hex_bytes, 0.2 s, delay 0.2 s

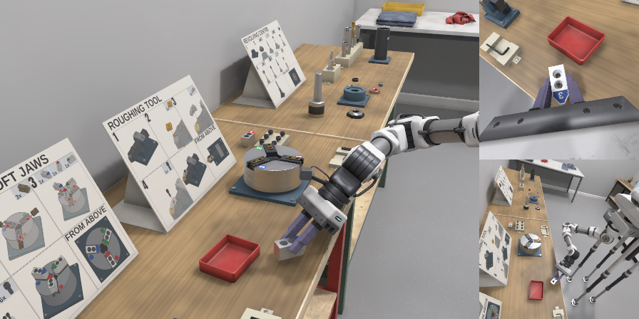R 105 632 898, -66 71 -26, -37 0 93, 28. Base. Camera 688, 0 43 90, 100 1 0

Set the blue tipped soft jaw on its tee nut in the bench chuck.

827A2E6F68587FD7A8FFF800800800
